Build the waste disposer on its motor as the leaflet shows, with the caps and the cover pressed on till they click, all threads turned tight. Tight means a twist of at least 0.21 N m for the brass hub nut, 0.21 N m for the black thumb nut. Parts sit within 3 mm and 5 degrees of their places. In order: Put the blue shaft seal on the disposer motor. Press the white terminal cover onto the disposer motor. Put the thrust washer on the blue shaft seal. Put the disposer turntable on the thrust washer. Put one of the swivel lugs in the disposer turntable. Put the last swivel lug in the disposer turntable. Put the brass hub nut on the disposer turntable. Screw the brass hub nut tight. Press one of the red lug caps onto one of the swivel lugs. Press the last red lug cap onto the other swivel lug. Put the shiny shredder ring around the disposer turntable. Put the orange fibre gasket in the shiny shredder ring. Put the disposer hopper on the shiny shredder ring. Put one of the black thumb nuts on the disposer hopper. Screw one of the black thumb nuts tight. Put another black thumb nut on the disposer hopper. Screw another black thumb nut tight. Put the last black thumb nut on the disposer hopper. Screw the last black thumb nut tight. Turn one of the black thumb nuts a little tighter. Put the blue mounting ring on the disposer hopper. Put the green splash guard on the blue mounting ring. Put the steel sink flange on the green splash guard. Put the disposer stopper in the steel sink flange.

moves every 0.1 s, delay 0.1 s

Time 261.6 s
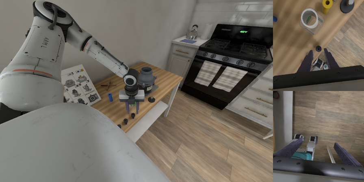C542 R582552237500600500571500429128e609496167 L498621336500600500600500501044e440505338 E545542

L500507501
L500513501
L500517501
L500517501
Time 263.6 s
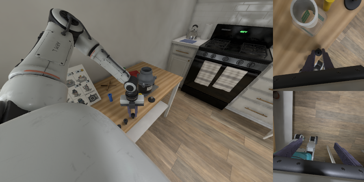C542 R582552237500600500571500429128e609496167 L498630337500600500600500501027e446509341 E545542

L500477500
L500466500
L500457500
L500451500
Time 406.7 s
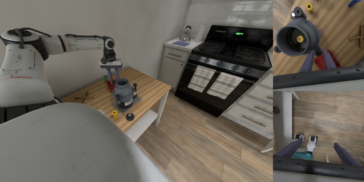C542 R582552237500600500571500429128e609497167 L465598386500600500400500490035e414520331 E545542

L500500500500448500500
L500499500500448500500
L500500500500448500500
L500500500500447500500
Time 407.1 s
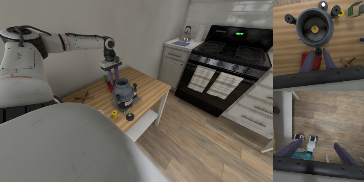C542 R582552237500600500571500429128e609497167 L465598386499600500437500422035e415518331 E545542

L500500500501447499500
L500500500501448499500
L500500500500448500500
L500500500500448500500e502498501
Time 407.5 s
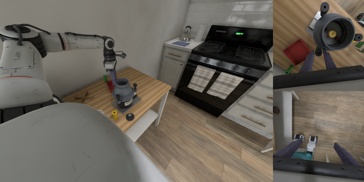C542 R582552237500600500571500429128e609497167 L465598386500600501513501401035e415517331 E545542

L500500500500448499500
L500500500500448499500
L500499500500448500500
L500500500500448500500
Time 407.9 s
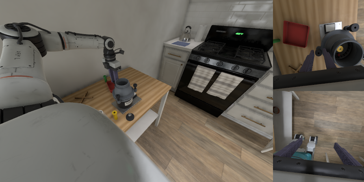C542 R582552237500600500571500429128e609497167 L465598386500600501580501440035e415516331 E545542

L500500500500448499500
L500500500500447499500
L500500499500447500500
L500500500500448500500
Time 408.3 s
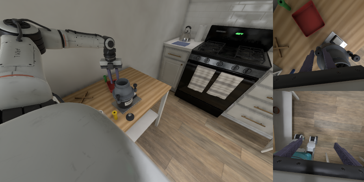C542 R582552237500600500571500429128e609497167 L465598386500600500599500516035e416514331 E545542

L500500500500448499500
L500500500501448499500
L500500500501448500500e505489499
L500500500500448500500
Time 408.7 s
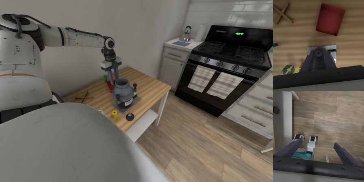C542 R582552237500600500571500429128e609497167 L465598386500600501557500582035e417511331 E545542

L500500500500448499500
L500500500500448499500
L500500500500451499500
L500500500500470500500
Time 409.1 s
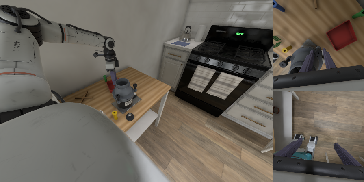C542 R582552237500600500571500429128e609497167 L465598386500600500481500598035e420507331 E545542

L501500500500490500500
L500500500
hold
L500500500500501500465
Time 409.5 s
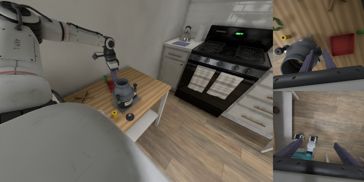C542 R582552237500600500571500429128e609497167 L465598386500600500455500589035e421505331 E545542

hold
hold
hold
L500500500500503500500
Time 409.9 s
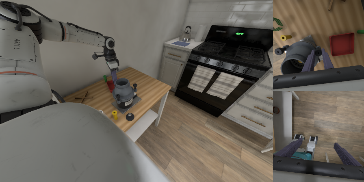C542 R582552237500600500571500429128e609497167 L465598386500600500456500590026e421505331 E545542

L500500500500522500500e499501500
L500500500500542501500
L500500500500551501500
L500500500500553501500
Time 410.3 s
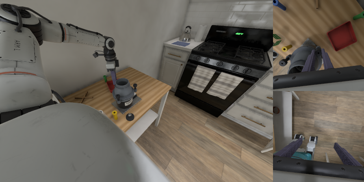C542 R582552237500600500571500429128e609497167 L465598386500600500497500600025e420507331 E545542

L500500500500553501500
L500500500500553501500
L500500500500553501500
L500500500500553501500
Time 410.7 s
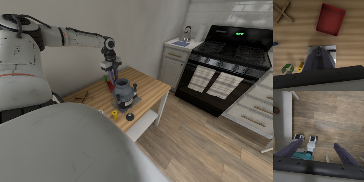C542 R582552237500600500571500429128e609497167 L465598386500600500571500571025e417511331 E545542

L500500500500552501500
L500500500500552501500
L500500500500553501500
L500500500500553501500
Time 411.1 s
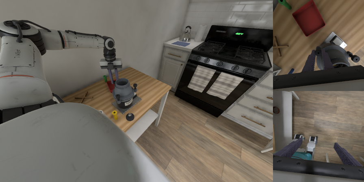C542 R582552237500600500571500429128e609497167 L465598386500600500600500498025e416515331 E545542

L500500500500553501500
L500500500500553501500
L500500500500553501500
L500500500501553501500
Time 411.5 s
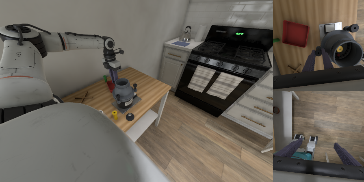C542 R582552237500600500571500429128e609497167 L465598386500600500567500426025e415517331 E545542

L500500500501552501500
L500500500501552501500
L500500500501553501500
L500500500501553501500
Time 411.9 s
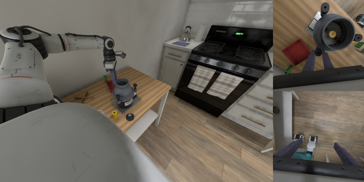C542 R582552237500600500571500429128e609497167 L465598386500600500494500400025e414519331 E545542

L500500500501553501500
L500500500501554501500
L500500500501554501500
L500499500500550501500
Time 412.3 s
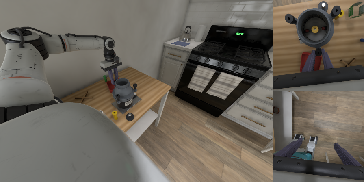C542 R582552237500600500571500429128e609497167 L465598386500600500424500435025e414520331 E545542

L500499500500531500500
L500499500500512500500
hold
hold
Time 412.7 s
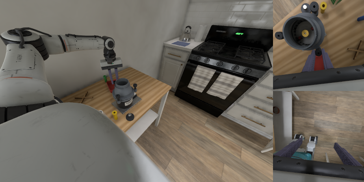C542 R582552237500600500571500429128e609497167 L465598386500600500406500467025e414520331 E545542

L500499500500502500510
hold
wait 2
L500500500500501500500
hold
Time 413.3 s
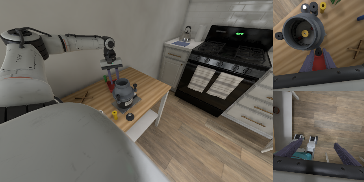C542 R582552237500600500571500429128e609497167 L465598386500600500405500468035e414520331 E545542

L500500500
L500497500
L500494500
L500488500
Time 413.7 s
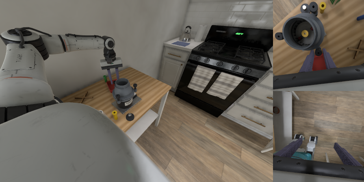C542 R582552237500600500571500429128e609497167 L465598386500600500405500468035e414520331 E545542

L500484499
L500485499
L500489500
L500494501
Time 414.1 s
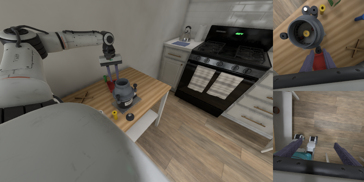C542 R582552237500600500571500429128e609497167 L465592386500600500405500468035e414519331 E545542

L500498500
hold
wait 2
L500500500
Le501495499
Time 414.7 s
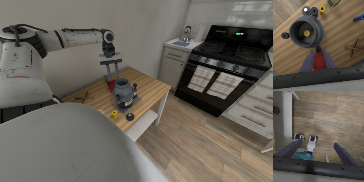C542 R582552237500600500571500429128e609497167 L465590386500600500405500468035e414518331 E545542

Le504485498
Le508475497
Le511470496
L500500500e514470496
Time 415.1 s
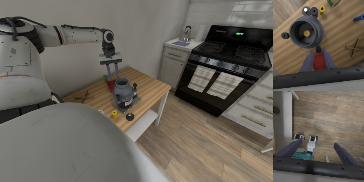C542 R582552237500600500571500429128e609497167 L465590386499600500405500468035e416512330 E545542

Le516470496
Le519471496
Le522472496
Le524475496
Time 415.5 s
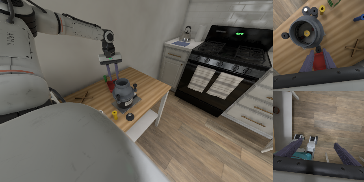C542 R582552237500600500571500429128e609497167 L465590386500600500405500468035e423499328 E545542

Le526477496
Le525481496
hold
hold
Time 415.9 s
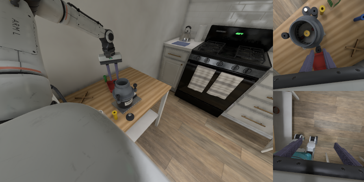C542 R582552237500600500571500429128e609497167 L465590386500600501405500468035e434488326 E545542

hold
L500491500500500500505
L500481500e490498495
L501470498500497500500e485499493
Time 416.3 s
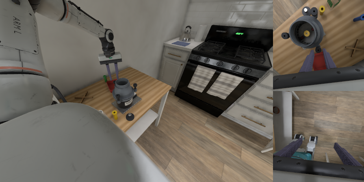C542 R582552237500600500571500429128e609496167 L465588386500600500405500468035e434487326 E545542

L500467496500493500500e484500492
L502475492500484500500e487498492
L504486487499475500500e490498493
L504495483499470500500e491499493
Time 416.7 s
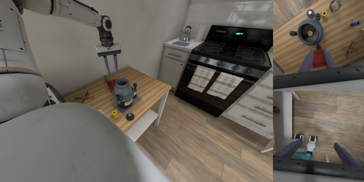C542 R582552237500600500571500429128e609497167 L465576384500600501410500456040e428487322 E545542

L505499482500467500500e493497492
L505499482500466500500e494496492
L505498482500466500500e494497493
L505499482499466500500e492499494
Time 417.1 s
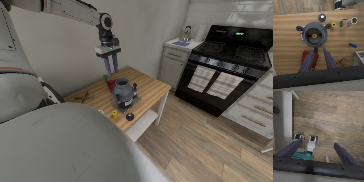C542 R582552237500600500571500429128e609497167 L467574376500600501441500419040e424485319 E545542

L505500482499466500500e495496493
L505500482500466500500e495496492
L505499481500466500500e493499493
L505499481499466499500e493500494
